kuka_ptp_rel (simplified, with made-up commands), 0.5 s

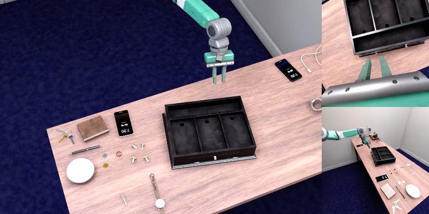R joints 71 29 -85 87 18 -68 -150, 522 -110 905, 40 -9 -91, -23 -97 -1, 25. Torso joints 379. Base. Camera 1477 -726 2254, -55 21 -81, 36 93 -1

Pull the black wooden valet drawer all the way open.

PTP_REL {A1 -0.02, A2 0.00, A3 0.10, A4 0.04, A5 0.02, A6 -0.08, A7 -0.07}
SET_torso({t1 -43.8})
